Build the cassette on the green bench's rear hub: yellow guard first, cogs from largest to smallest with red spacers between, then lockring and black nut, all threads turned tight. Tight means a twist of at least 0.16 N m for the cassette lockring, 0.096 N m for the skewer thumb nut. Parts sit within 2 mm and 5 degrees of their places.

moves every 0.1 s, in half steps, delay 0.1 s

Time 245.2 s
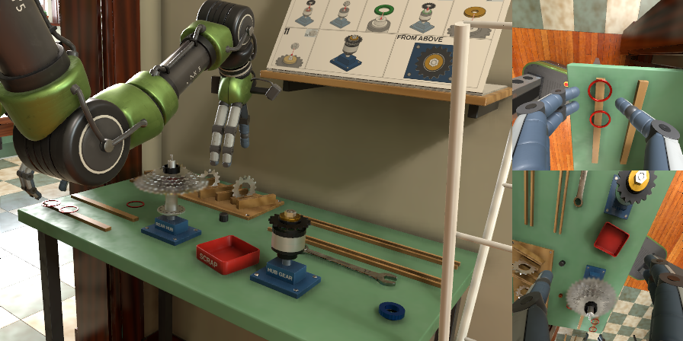C517 R492559481500600500473500404126t500425646i512574647m488574647e447536395 L385599527500600499562500578051t500534645i512466647m488466647e356544428

L500498498
hold
L500504498
L500516500
L500526502
L499532504
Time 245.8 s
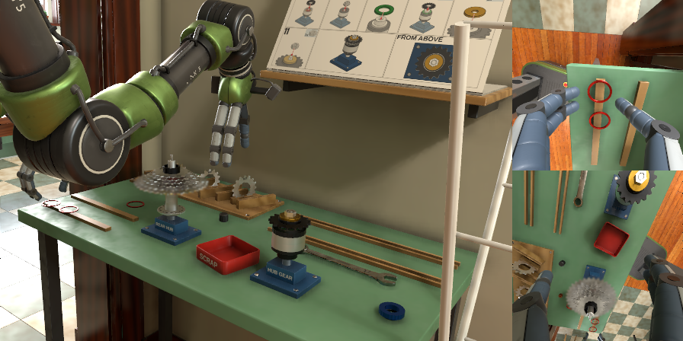C517 R492559480500600500473500404126t500425646i512574647m488574647e447536395 L385600527500600500562500579051t500534645i512466647m488466647e355544428

L500530502
L500526500
L499518498
hold
hold
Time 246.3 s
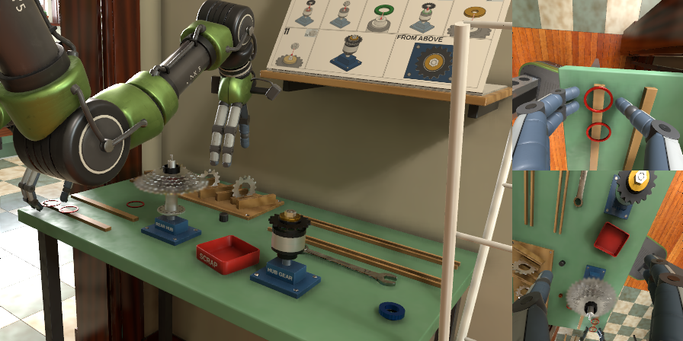C517 R492559481500600500473500404126t500425646i512574647m488574647e447536395 L385606527500600500562500579051t500534645i512466647m488466647e356544429

hold
Lt500496500i500505500m500505500
hold
Lt500496500m500505500
Lt500496500i500505500m500505500
Lt500496500i500505500m500505500
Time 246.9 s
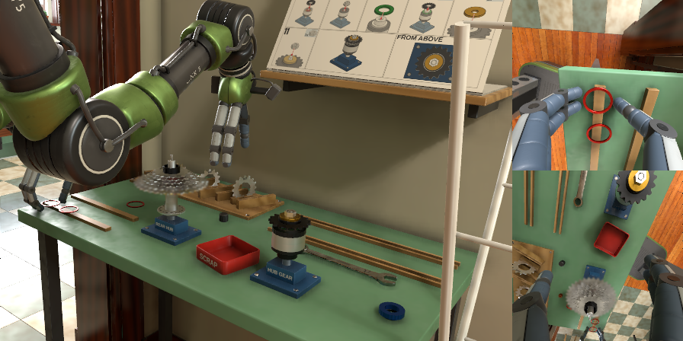C517 R492559480500600500473500404126t500425646i512574647m488574647e447536395 L385607527500600500562500579044t500531645i512470646m488470647e356544429

Lt500496500i500505500m500505500
Lt500501500i500500501m500505500
L500500500500500500500t500499500i500501500m500501500
Lt500495499i500504499m500503499
Lt500492499i500505499m500503499
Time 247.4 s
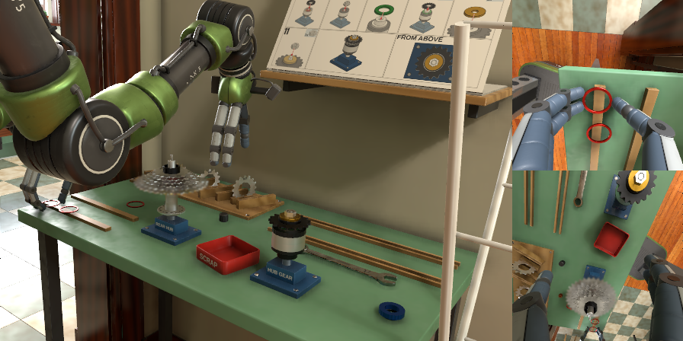C517 R492559480500600500473500404126t500425646i512574647m488574647e447536395 L385606527500600500562500579039t500529645i512473647m488474647e356544429

L499494498m500504499
L499482498i500506499m500506499
L505466495500502500500
L519452490500508500500
L540444481500516500500t500494498
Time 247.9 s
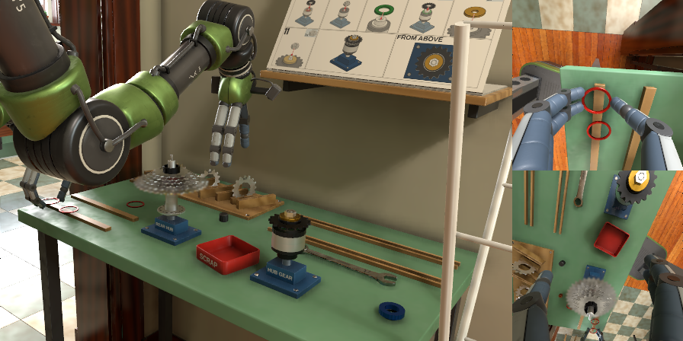C517 R492559481500600500473500404126t500425646i512574647m488574647e447536395 L385604527500600500562500578036t500527645i512474647m488474647e356544429

L567440471502524499500
L587438463502532499500
L599436456502536499500
L601434454500538498500
L604434453501538496500
